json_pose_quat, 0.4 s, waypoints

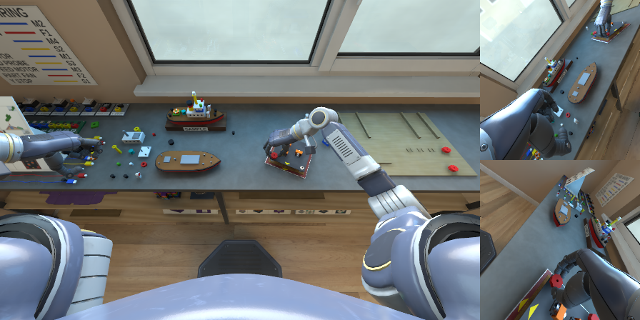R 500 -146 54, 0 0 -100, 21 98 0, 23, tips 14 28 124, 23 67 125, 7 66 125, -9 40 61, -21 39 55. L 344 420 232, 0 -1 -100, -88 48 0, 21, tips 17 -22 107, 17 -72 108, 6 -43 74, -10 -40 66, -21 -39 60. Base. Head 0 57. Camera 103 1 632, 54 0 -84, 0 -100 0
{"right": {"position": [0.500, -0.146, 0.054], "rotation": [0.001, -0.104, -0.995, 0.001], "gripper": 0.023, "thumb": [0.014, 0.028, 0.124], "index": [0.023, 0.067, 0.125], "middle": [0.007, 0.066, 0.125], "ring": [-0.009, 0.040, 0.061], "little": [-0.021, 0.039, 0.055]}, "left": {"position": [0.344, 0.420, 0.232], "rotation": [0.002, 0.508, -0.861, 0.002], "gripper": 0.021, "thumb": [0.017, -0.022, 0.107], "index": [0.017, -0.072, 0.108], "middle": [0.006, -0.043, 0.074], "ring": [-0.010, -0.040, 0.066], "little": [-0.021, -0.039, 0.060]}, "base": [0.000, 0.000, 0.000], "head": [0.000, 1.000]}

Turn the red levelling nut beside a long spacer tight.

{"right": {"rotation": [0.000, -0.519, -0.855, 0.000], "gripper": 0.008, "thumb": [0.016, 0.037, 0.122], "index": [0.023, 0.061, 0.124], "middle": [0.006, 0.061, 0.124], "ring": [-0.009, 0.041, 0.057], "little": [-0.021, 0.040, 0.052]}, "left": {"middle": [0.006, -0.043, 0.075], "ring": [-0.010, -0.041, 0.067], "little": [-0.021, -0.038, 0.059]}}
